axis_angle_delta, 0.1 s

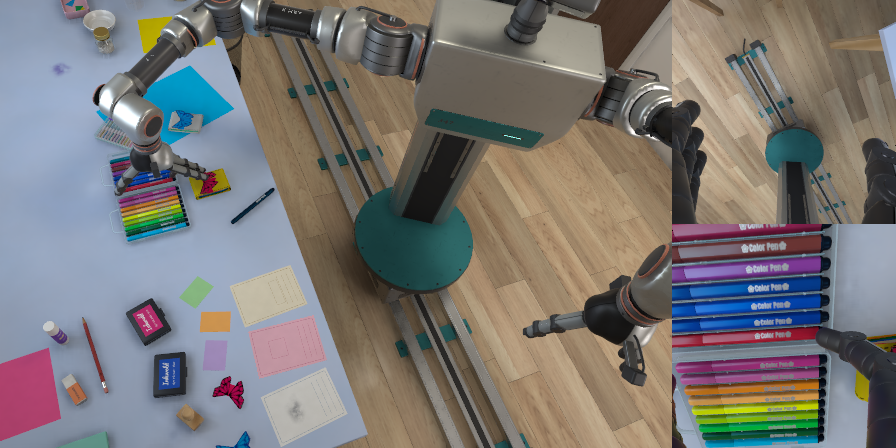R 346 -719 33, 0 0 -100, -54 84 0, 126, tips 0 -94 133, 23 34 147, 0 103 128, -23 104 128. L 661 129 368, 0 0 -100, 0 -100 0, 126, tips 0 76 145, 23 -74 147, 0 -74 147, -23 -74 147. Base. Camera 1004 -279 1115, -52 0 -86, -19 98 11

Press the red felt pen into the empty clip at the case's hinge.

right position: 0.0 0.0 -0.3; thumb: 0.0 0.0 0.1; index: 0.0 0.1 0.0; middle: 0.0 0.0 0.0; ring: 0.0 0.1 -0.1
left position: 0.0 0.0 0.0
base: 0.0 0.0 0.0
